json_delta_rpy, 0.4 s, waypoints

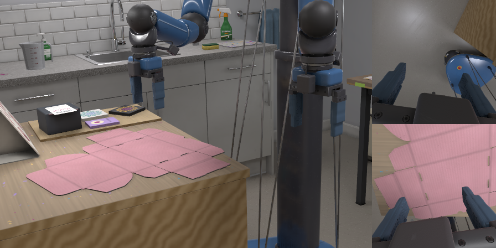R 532 8 169, 0 0 -100, 0 -100 0, 94. L 418 481 169, 0 0 -100, 0 -100 0, 94. Base. Camera 1251 1112 484, -58 -76 -28, -78 62 -5

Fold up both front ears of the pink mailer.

{"right": {"position": {"x": -0.1, "y": 1.4, "z": -58.7}, "rotation": {"roll": -0.1, "pitch": 0.0, "yaw": 0.0}}, "left": {"position": {"x": 0.2, "y": 0.5, "z": -59.4}, "rotation": {"roll": -0.1, "pitch": 0.1, "yaw": 0.0}}, "base": {"forward": 0.0, "left": 0.1, "turn_left": 0.0}}
